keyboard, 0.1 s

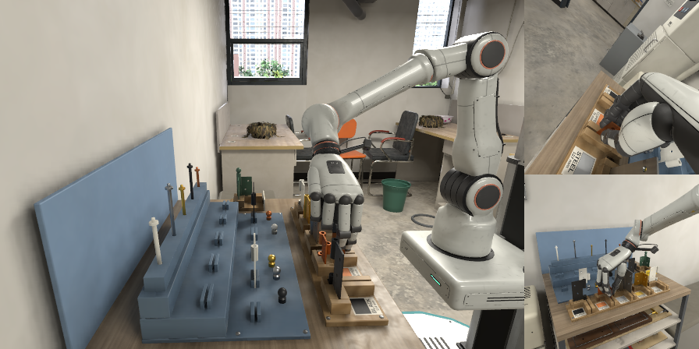R 175 340 618, -1 100 -8, 6 -8 -99, 0, tips 21 56 176, 33 75 178, 8 75 178, -14 61 79, -31 59 72. Base. Camera 359, 0 29 96, 100 0 0

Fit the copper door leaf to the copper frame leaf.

> a3
